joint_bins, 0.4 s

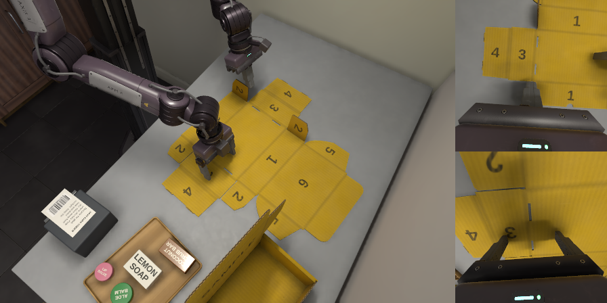R joints 3 9 -24 80 -12 -68 36, 471 -120 17, 22 0 -98, -1 100 0, 100. L joints -17 19 -29 111 10 -70 24, 377 129 84, 34 -1 -94, -3 -100 0, 0. Torso joints 938. Base. Camera 760 -434 834, -32 38 -87, 76 65 1

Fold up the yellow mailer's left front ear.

128 128 128 129 128 128 128 232 177 87 153 77 105 105 113 93 128 128 128 128
